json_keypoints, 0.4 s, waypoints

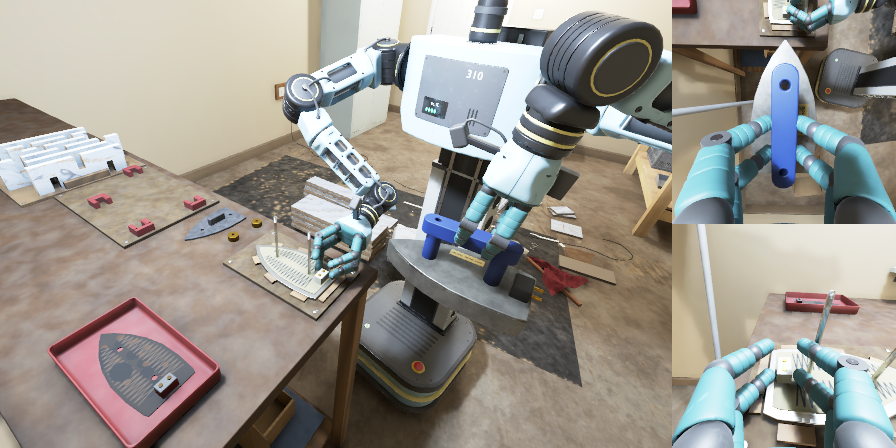R 508 2 45, 95 18 -26, 20 -98 6, 23, tips 19 -18 131, 19 21 132, -19 18 131, -19 -18 131. L 479 254 242, 4 -17 -99, -98 -20 0, 18, tips 19 18 130, 19 -17 130, -19 -17 130, -19 17 130. Base. Camera 866 359 491, -60 -57 -57, -71 70 5
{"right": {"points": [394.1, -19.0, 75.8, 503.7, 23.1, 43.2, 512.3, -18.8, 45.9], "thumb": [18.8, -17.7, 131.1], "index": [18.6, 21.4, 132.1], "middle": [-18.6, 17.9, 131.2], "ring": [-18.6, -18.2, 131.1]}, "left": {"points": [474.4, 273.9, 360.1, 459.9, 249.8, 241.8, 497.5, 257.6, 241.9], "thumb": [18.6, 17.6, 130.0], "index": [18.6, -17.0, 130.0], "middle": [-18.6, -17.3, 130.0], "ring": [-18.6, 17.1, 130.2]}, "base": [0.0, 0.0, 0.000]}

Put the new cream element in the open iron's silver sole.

{"right": {"points": [354.7, -29.6, 157.0, 466.1, 9.6, 127.8, 472.8, -29.9, 127.7], "thumb": [18.8, -17.8, 131.0], "index": [18.6, 18.7, 131.5], "middle": [-18.6, 17.7, 130.5], "ring": [-18.6, -17.8, 130.7]}, "left": {"points": [473.9, 274.1, 361.1, 466.8, 251.6, 242.9, 489.7, 256.4, 242.9], "thumb": [18.6, -15.7, 111.7], "index": [18.6, 31.5, 83.3], "middle": [-18.6, 31.7, 80.1], "ring": [-18.6, -31.9, 84.2]}, "base": [0.0, -0.1, 0.000]}
